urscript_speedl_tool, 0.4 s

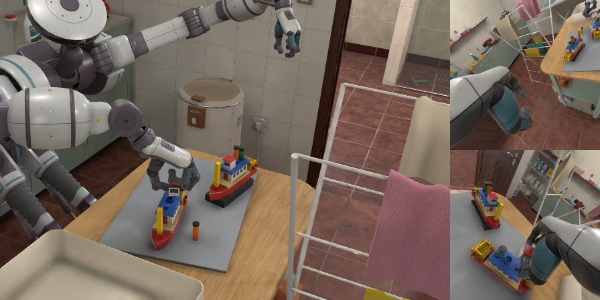R -83 753 1146, 4 100 0, 100 -4 0, 11, tips 24 35 133, 26 78 136, 9 55 79. L 261 585 1842, 0 100 0, -49 0 87, 13, tips 24 -35 133, 26 -81 135, 9 -54 93. Camera 891, 3 48 88, 100 -7 0

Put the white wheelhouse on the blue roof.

speedl(in_tool([-0.019, -0.044, 0.047, 0.00, -0.01, 0.29]), a=5) # right
rq_move(255) # right
set_thumb([0.000, 0.000, 0.000]) # right
set_index([0.000, 0.000, 0.000]) # right
set_middle([0.000, 0.000, 0.000]) # right
speedl(in_tool([0.000, 0.000, 0.000, 0.00, 0.00, 0.00]), a=5) # left
rq_move(228) # left
set_thumb([0.000, 0.000, 0.000]) # left
set_index([0.000, 0.000, 0.000]) # left
set_middle([0.000, 0.000, 0.000]) # left
